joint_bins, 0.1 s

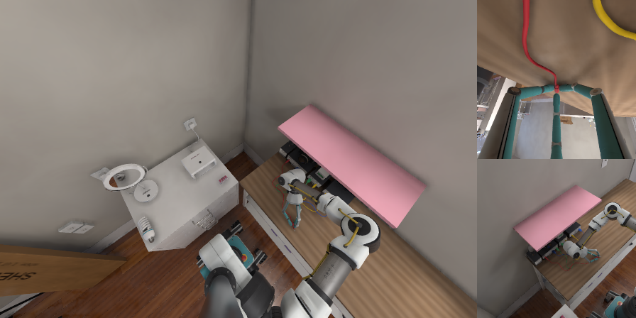R joints 107 2 -125 94 124 -97 141, 427 -87 774, -45 -59 -67, 56 -77 30, 13, tips 0 -12 199, 10 7 199, -11 7 199. Torso joints 254. Base. Camera 129 46 1759, 30 36 -89, 76 -65 0

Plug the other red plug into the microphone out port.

128 128 128 128 128 128 128 22 128 127 128 129 127 128 128 128 128 128 128 128 128
